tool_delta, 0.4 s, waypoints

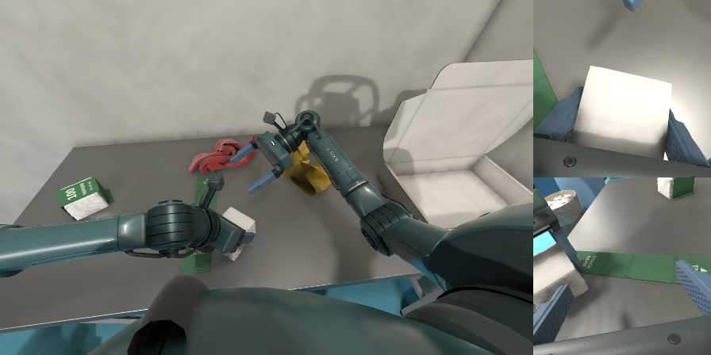R -61 400 399, -81 42 -42, -46 1 89, 110. L -73 446 265, 31 82 48, 83 0 -55, 74. Base. Camera 1315, 0 72 69, 100 0 0

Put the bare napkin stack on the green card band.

R500500500 L473468483468500544496 B500500500
